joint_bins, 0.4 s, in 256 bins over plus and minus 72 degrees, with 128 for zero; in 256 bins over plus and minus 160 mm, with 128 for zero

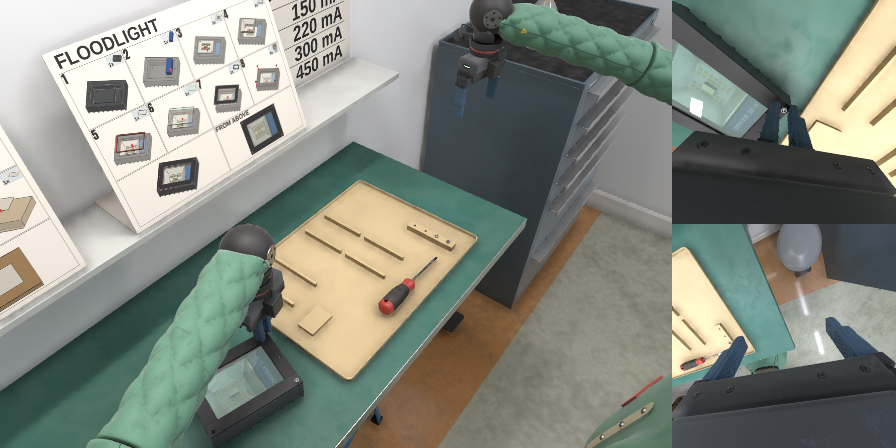R joints 107 59 -86 98 -79 107 -140, 759 -410 235, 0 0 -100, 0 -100 0, 110. L joints 102 58 -96 117 97 -91 80, 685 280 61, 0 0 -100, 37 -93 0, 13. Torso joints 455. Camera 150 557 863, 56 -48 -68, -67 -75 -2

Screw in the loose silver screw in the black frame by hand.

128 128 128 128 128 128 128 255 130 128 126 128 128 128 212 29 127
